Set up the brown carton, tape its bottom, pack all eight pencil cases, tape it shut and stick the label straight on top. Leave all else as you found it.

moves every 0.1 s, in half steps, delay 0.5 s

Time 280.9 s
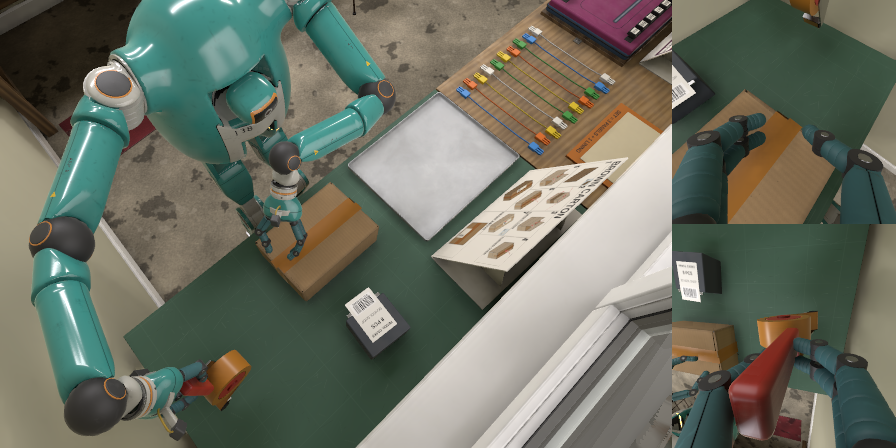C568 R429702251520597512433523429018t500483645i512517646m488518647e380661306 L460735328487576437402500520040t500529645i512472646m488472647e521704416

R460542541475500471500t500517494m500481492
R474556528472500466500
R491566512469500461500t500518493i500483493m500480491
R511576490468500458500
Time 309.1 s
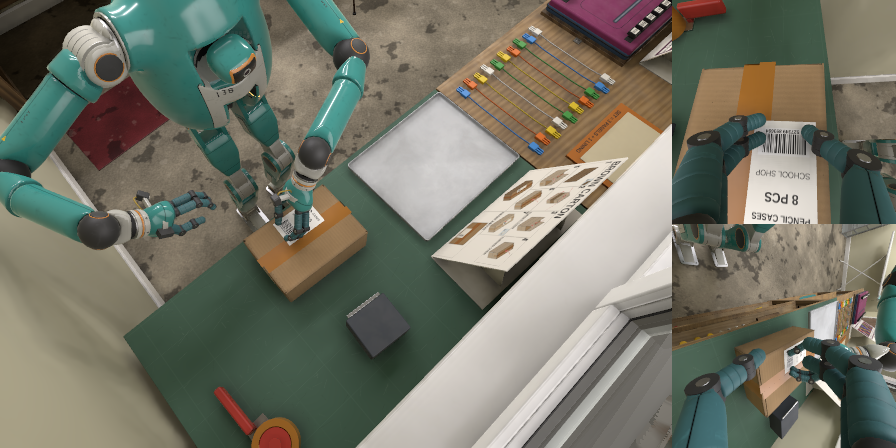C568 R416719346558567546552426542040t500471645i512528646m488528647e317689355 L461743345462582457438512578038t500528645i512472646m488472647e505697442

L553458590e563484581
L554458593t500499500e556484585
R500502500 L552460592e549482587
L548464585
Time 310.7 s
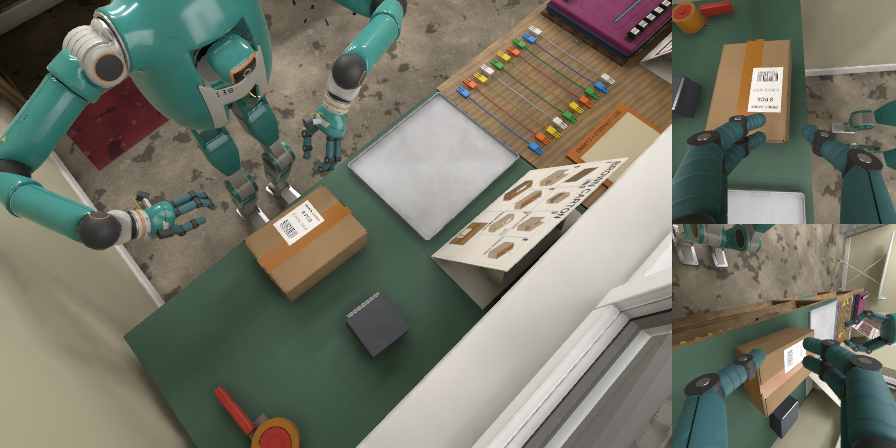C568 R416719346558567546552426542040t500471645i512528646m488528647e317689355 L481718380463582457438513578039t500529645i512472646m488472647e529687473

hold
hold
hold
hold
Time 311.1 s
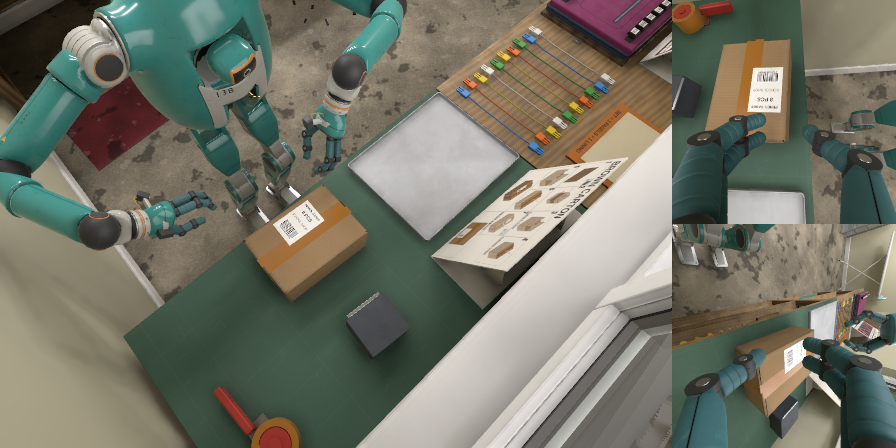C568 R416719346558567546552426542040t500471645i512528646m488528647e317689355 L481718380463582457438513578039t500529645i512472646m488472647e529687473

done
